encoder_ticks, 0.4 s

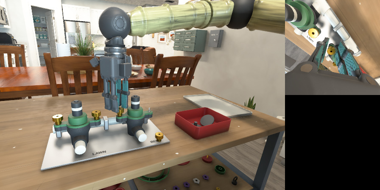R joints 103 6 79 93 103 80 63, 661 225 919, -1 0 -100, 36 -93 0, 31. Torso joints 566. Camera 221 424 1105, 79 -53 -31, -55 -83 4
3224,2119,2944,3105,3223,2958,2765,31,566

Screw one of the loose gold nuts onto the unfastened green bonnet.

3198,2116,2975,3108,3197,2982,2226,31,566
